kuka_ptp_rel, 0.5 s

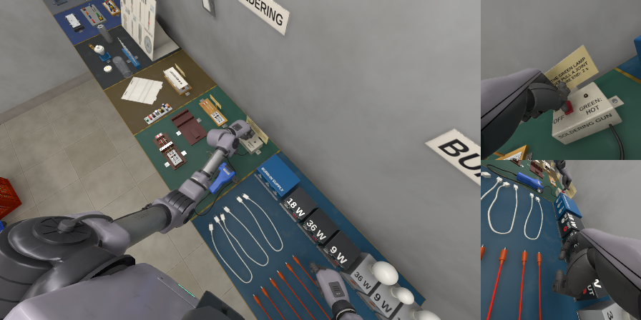R joints -48 31 128 41 -40 -31, 223 -290 93, 4 3 -100, 77 63 5, 10, tips 15 29 109, 22 64 110, 5 44 74, -11 40 66, -27 38 59. L joints 15 2 69 25 -33 -29, 618 238 62, 31 -8 -95, -92 24 -32, 0, tips 41 -76 97, 20 -42 119, 5 -40 64, -11 -37 58, -27 -36 54. Torso joints 598. Base. Camera 209 29 885, 31 19 -93, 52 -85 0

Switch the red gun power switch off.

R: PTP_REL {A1 0.55, A2 -0.04, A3 -0.15, A4 0.10, A5 -0.28, A6 -0.02}
R: GRIP(9.8)
L: PTP_REL {A1 0.19, A2 -0.23, A3 4.45, A4 -3.15, A5 -4.08, A6 3.52}
SET_base({forward 0.1, left 0.3, turn_left 0.02})
